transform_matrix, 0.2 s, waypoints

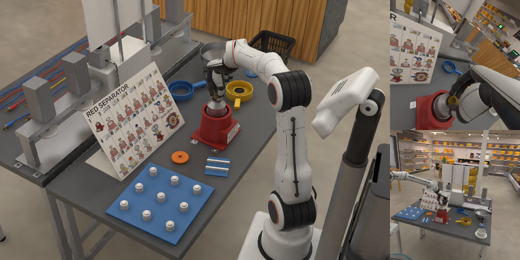R 476 -497 972, -1 2 -100, 65 -76 -2, 22, tips 20 42 176, 33 84 177, 8 87 178, -14 61 79, -32 59 72. Base. Camera -19 950 2086, 29 -71 -65, -93 -38 0
matrix: 0.763 0.647 -0.007 0.476 0.647 -0.763 0.016 -0.497 0.005 -0.016 -1.000 0.972; gripper: 0.022; thumb: 0.020 0.042 0.176; index: 0.033 0.084 0.177; middle: 0.008 0.087 0.178; ring: -0.014 0.061 0.079; little: -0.032 0.059 0.072
base: 0.000 0.000 0.000

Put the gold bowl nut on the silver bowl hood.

matrix: 0.872 0.489 -0.010 0.477 0.489 -0.872 0.007 -0.496 -0.005 -0.011 -1.000 0.971; gripper: 0.008; thumb: 0.024 0.056 0.172; index: 0.032 0.079 0.176; middle: 0.008 0.081 0.175; little: -0.031 0.059 0.072
